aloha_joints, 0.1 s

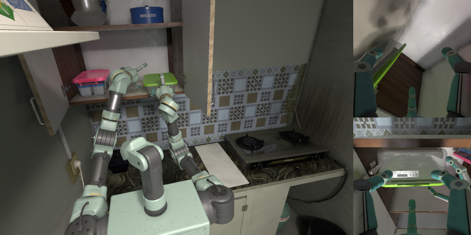R joints 81 -8 -12 110 24 -113 -15, 614 -125 1597, 99 -4 17, -5 87 49, 92, tips 0 -54 146, 46 27 147, -47 27 146. L joints 106 -4 -24 55 47 -83 -72, 731 3 1650, 95 -31 -10, 32 87 38, 136, tips 0 76 147, 66 -38 147, -66 -38 147. Torso joints 490. Base. Camera -356 5 1864, 88 -19 -43, -23 -97 -4
[1.856, -0.078, -0.422, 0.951, 0.815, -1.449, -1.265, 0.96, 0.000, 0.076, 0.147, 0.066, -0.038, 0.147, -0.066, -0.038, 0.147, 1.410, -0.133, -0.203, 1.917, 0.422, -1.976, -0.264, 0.65, 0.000, -0.054, 0.146, 0.046, 0.027, 0.147, -0.047, 0.027, 0.146, 0.490, 0.000, 0.000, 0.000]

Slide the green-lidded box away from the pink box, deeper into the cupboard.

[1.776, -0.046, -0.344, 1.324, 0.935, -1.836, -1.067, 0.96, 0.000, 0.075, 0.146, 0.066, -0.038, 0.147, -0.066, -0.038, 0.147, 1.450, -0.080, -0.204, 1.746, 0.425, -1.853, -0.278, 0.65, 0.000, -0.055, 0.147, 0.047, 0.027, 0.147, -0.046, 0.027, 0.147, 0.489, 0.000, 0.000, 0.000]
